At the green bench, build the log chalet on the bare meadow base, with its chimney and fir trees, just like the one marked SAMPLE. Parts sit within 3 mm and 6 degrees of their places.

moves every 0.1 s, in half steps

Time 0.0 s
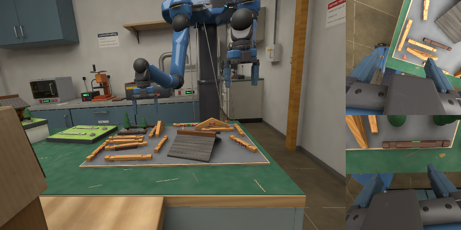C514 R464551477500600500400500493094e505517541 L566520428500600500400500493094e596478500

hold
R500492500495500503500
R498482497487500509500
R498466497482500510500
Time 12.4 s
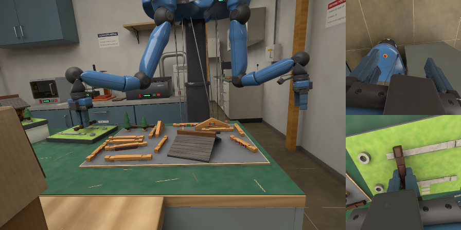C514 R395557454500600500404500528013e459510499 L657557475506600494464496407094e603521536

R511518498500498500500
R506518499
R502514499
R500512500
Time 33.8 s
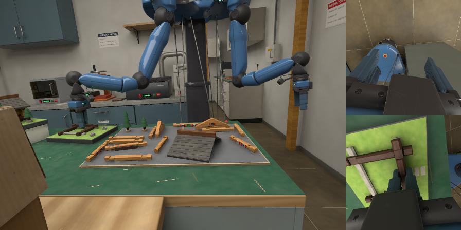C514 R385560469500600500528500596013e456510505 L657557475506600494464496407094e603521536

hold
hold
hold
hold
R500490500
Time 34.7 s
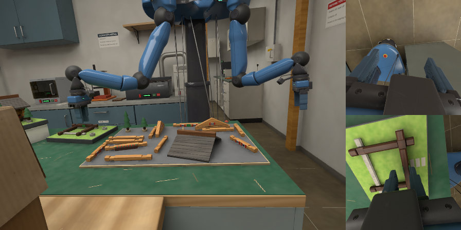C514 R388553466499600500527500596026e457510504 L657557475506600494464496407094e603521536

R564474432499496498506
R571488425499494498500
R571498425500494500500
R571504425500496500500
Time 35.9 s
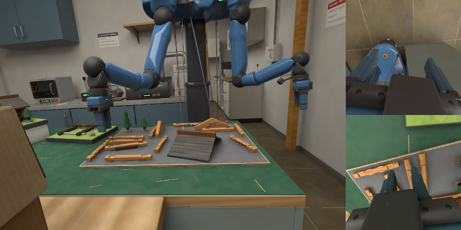C514 R435552416499600501516499599032e473509484 L657557475506600494464496407094e603521536

R571504425497494499500
R571504425497494499500
R571504425
R571504425500496500500
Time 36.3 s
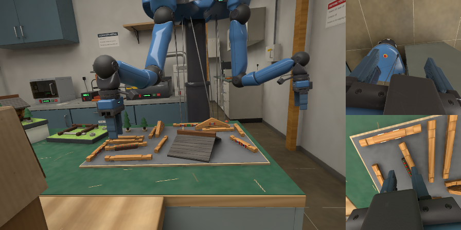C514 R450553399499600500512500599032e477504473 L657557475506600494464496407094e603521536

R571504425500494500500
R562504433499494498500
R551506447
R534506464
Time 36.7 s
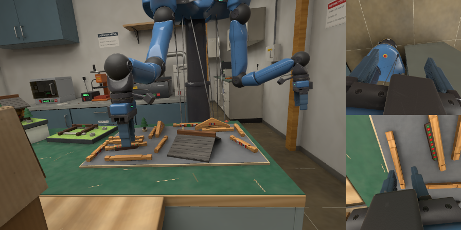C514 R463554385500600501508499600032e481495462 L657557475506600494464496407094e603521536

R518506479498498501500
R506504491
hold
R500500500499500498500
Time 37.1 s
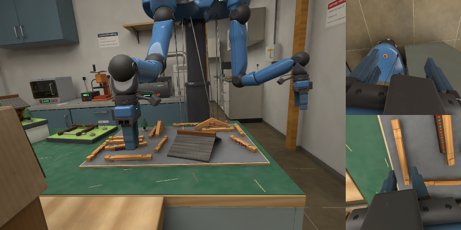C514 R467555381499600500507500600032e482493459 L657557475506600494464496407094e603521536

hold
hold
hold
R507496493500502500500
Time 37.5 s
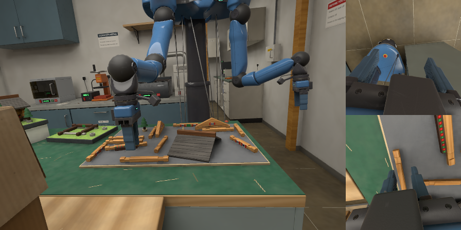C514 R467555381500600500507500600032e482493459 L657557475506600494464496407094e603521536

R518492487
R518496487500502500500
R511504491500502500500
R506504494500502500500
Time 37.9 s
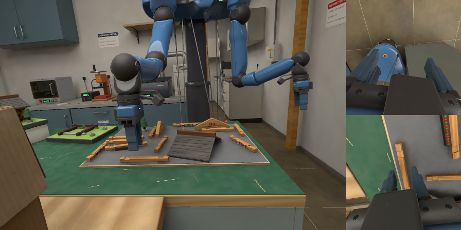C514 R470555378500600500509500600032e483490457 L657557475506600494464496407094e603521536

hold
hold
hold
R512516500
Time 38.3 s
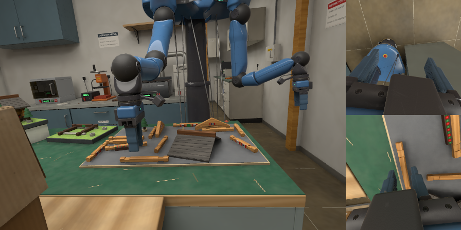C514 R470556378500600500510500600032e483490456 L657557475506600494464496407094e603521536

R521532499
R519538500
R510538501500500500486
R504530500
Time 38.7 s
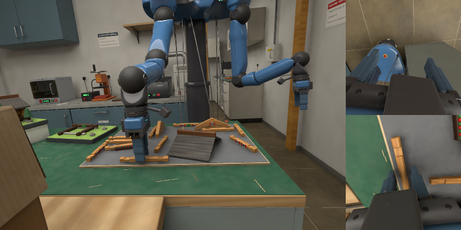C514 R474564378500600501509499600032e485489455 L657557475506600494464496407094e603521536

R502516499
R500506500
hold
hold
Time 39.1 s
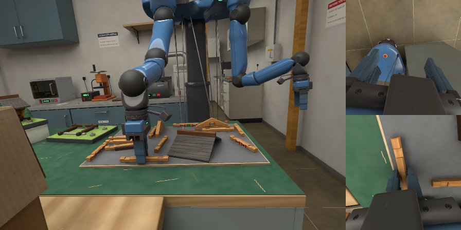C514 R474566378500600500509500600018e485487454 L657557475506600494464496407094e603521536

R500500500500500500482
hold
hold
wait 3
R498488504
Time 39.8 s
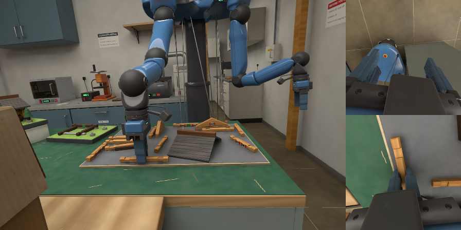C514 R474566377500600500509500600013e485487454 L657557475506600494464496407094e603521536

R491476508
R472472523500502500500
R450472536
R432478550500504500500
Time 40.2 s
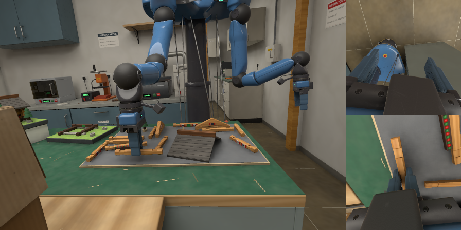C514 R468560382500600500510500599013e483494461 L657557475506600494464496407094e603521536

R421484559500506500500
R419490563
R418492561501504502500
R420492560501506502500
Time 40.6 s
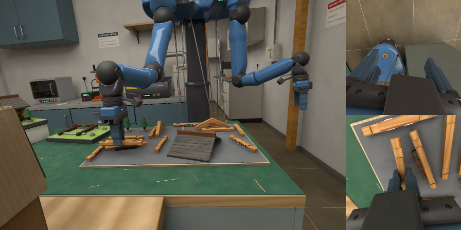C514 R453558394500600499513501599013e476502471 L657557475506600494464496407094e603521536

R421492562
R421492562502504499500
R420494560502506499500
R418494561501504502500
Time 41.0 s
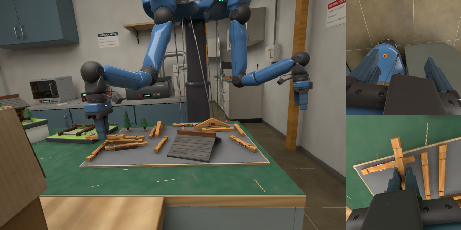C514 R432556409500600500518500598013e470505479 L657557475506600494464496407094e603521536

R419494563501504502500
R420492560500506500500
R420490560
R421492562501504502500
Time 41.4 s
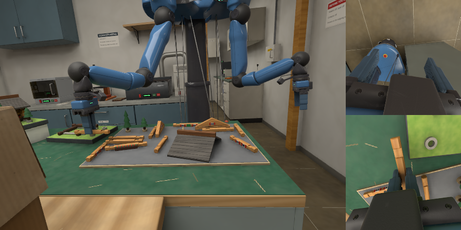C514 R414554423500600500521500598013e463506485 L657557475506600494464496407094e603521536

R420492560501506502500
R420492560
R418494561500504500500
R418498561500506500500
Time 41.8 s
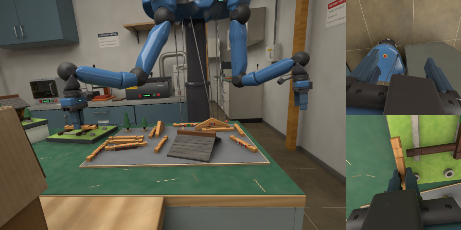C514 R396553436500600500524500597013e455505489 L657557475506600494464496407094e603521536

R421502559
R435510550501504502500
R449516539
R470518524
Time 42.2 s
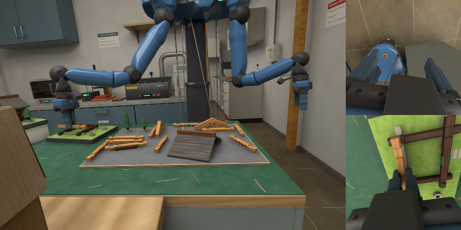C514 R382555448500600500527500596013e448501492 L657557475506600494464496407094e603521536

R488516510
R497510502
hold
hold
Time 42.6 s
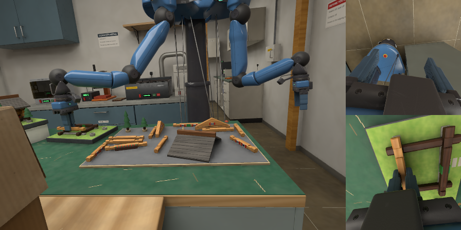C514 R380557449500600500527500596013e447501493 L657557475506600494464496407094e603521536

R502502499500502500500
R502506499
R502508499
R500510500
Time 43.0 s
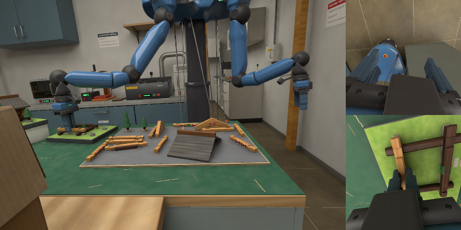C514 R380559449500600500528500596013e447501493 L657557475506600494464496407094e603521536

R500510500
R500510500
hold
hold
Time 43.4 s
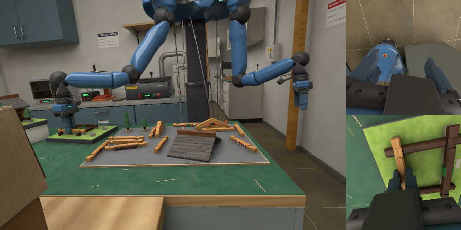C514 R380560449500600500528500596013e447501493 L657557475506600494464496407094e603521536

hold
R500504500500500500513
hold
hold
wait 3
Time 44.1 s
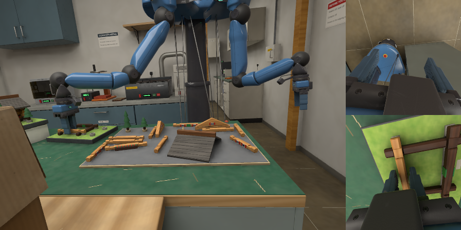C514 R380561449500600500528500596026e447501493 L657557475506600494464496407094e603521536

R500496500
R503484501
R509472499500498500500
R532470491500488500500
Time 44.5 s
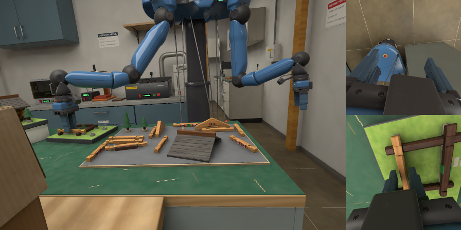C514 R381558449500600500528500596026e448501493 L657557475506600494464496407094e603521536

R559472482500478500500
R584480476500470500500
R601488472500466500506
R607494471502464499500
